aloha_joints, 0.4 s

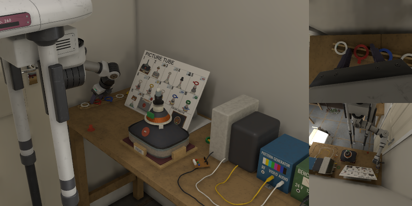R joints -84 85 113 95 128 85 -123, 616 427 788, -11 55 -83, 98 20 0, 55. Torso joints 680. Base. Camera -332 -1087 1635, 60 67 -44, 75 -67 0
[-1.461, 1.476, 1.969, 1.659, 2.242, 1.484, -2.150, 0.50, 0.680, 0.000, 0.000, 0.000]

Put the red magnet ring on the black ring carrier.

[-1.462, 1.477, 1.968, 1.660, 2.241, 1.485, -2.150, 0.48, 0.680, 0.000, 0.000, 0.000]
